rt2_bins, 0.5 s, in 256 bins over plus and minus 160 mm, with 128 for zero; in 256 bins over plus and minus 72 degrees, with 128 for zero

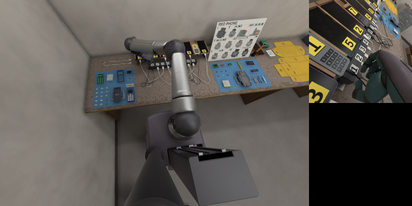R 651 116 84, 1 0 -100, 1 -100 0, 10, tips 18 29 107, 17 65 108, 6 43 74, -10 40 66, -21 39 59. Base. Camera -1 147 794, 36 -5 -93, -13 -99 0

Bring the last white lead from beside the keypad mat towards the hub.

0 132 152 151 128 128 181 228 128 128 128 128 128 128 128 128 128 128 128 128 128 128 128 128 128 128
